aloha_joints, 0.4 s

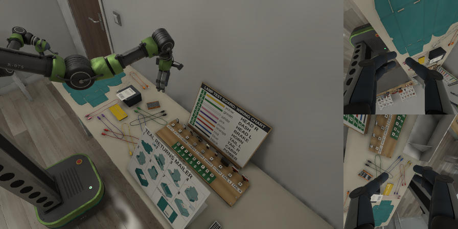R joints 10 50 54 15 -89 135, 725 -331 377, -26 -19 -95, -76 -57 32, 53, tips 0 -35 145, 12 34 147, -12 34 147. L joints 65 -2 97 63 -103 113, 342 439 223, 17 -45 -88, 91 -27 32, 18, tips 0 18 146, 12 -17 146, -12 -17 146. Torso joints 816. Base. Camera 327 -947 1023, 38 52 -76, 82 -58 1
[1.140, -0.030, 1.697, 1.097, -1.789, 1.981, 0.14, 0.000, 0.018, 0.146, 0.012, -0.017, 0.146, -0.012, -0.017, 0.146, 0.167, 0.876, 0.937, 0.265, -1.551, 2.361, 0.42, 0.000, -0.035, 0.145, 0.012, 0.034, 0.147, -0.012, 0.034, 0.147, 0.816, 0.000, 0.000, 0.000]

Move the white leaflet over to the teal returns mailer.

[1.141, -0.028, 1.693, 1.097, -1.790, 1.979, 0.15, 0.000, 0.019, 0.146, 0.012, -0.017, 0.146, -0.012, -0.017, 0.146, 0.165, 0.875, 0.941, 0.264, -1.553, 2.364, 0.42, 0.000, -0.036, 0.145, 0.012, 0.035, 0.147, -0.012, 0.034, 0.147, 0.816, -0.010, -0.109, -0.082]
